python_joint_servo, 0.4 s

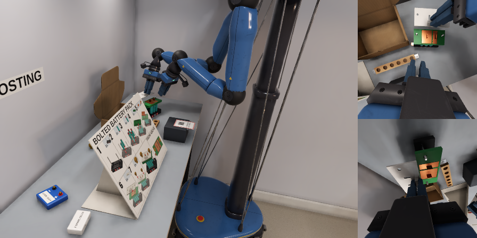R joints -8 8 93 21 -89 121, 510 -71 133, 14 38 -91, -94 35 0, 7. L joints -30 -12 123 0 -86 0, 397 36 184, 37 -20 -91, -49 -87 0, 14. Torso joints 804. Base. Camera 119 1269 652, 13 -89 -44, -98 -19 10
right.servo_j([-0.148, 0.132, 1.631, 0.365, -1.556, 2.106])
right.gripper.move(0.007)
left.servo_j([-0.520, -0.210, 2.155, -0.007, -1.506, 0.007])
left.gripper.move(0.014)
torso.move(0.804)
base.move(0.000, 0.000, 0.000)

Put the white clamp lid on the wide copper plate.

right.servo_j([-0.182, 0.062, 1.715, 0.366, -1.554, 2.143])
right.gripper.move(0.000)
left.servo_j([-0.521, -0.211, 2.156, -0.008, -1.506, 0.007])
